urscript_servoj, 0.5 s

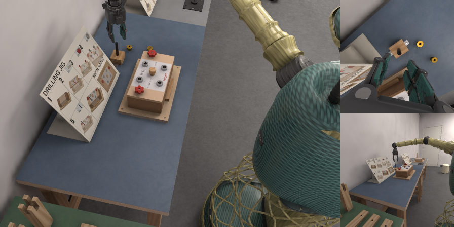R joints 118 56 56 78 -73 -84 75, 827 -529 176, 0 0 -100, -85 -53 0, 44. Torso joints 590. Base. Camera 560 636 1115, -2 -61 -79, -99 -7 7
servoj([2.0615, 0.9760, 0.9850, 1.3692, -1.2712, -1.4653, 1.3152])
rq_move(155)
set_torso([0.590])
set_base([0.000, 0.000, 0.0000])

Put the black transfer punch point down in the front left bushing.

servoj([2.0285, 0.9629, 0.9689, 1.3165, -1.2688, -1.4342, 1.2718])
